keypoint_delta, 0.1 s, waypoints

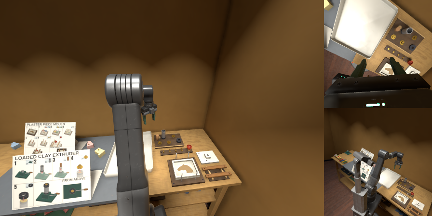R -92 441 663, 0 100 -1, 74 1 67, 68. Base. Camera 796, 0 45 89, 100 0 0

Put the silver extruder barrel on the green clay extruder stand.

R529547553503500499498499505 B500500500
